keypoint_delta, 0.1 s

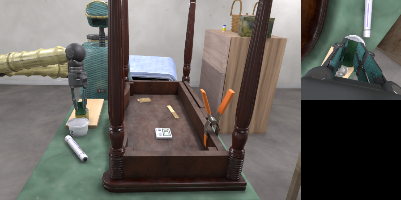R -304 435 1034, 6 98 -16, -94 0 -33, 24. Camera 1457, 1 36 93, 100 -4 0

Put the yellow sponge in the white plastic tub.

R491507492491501504499500508
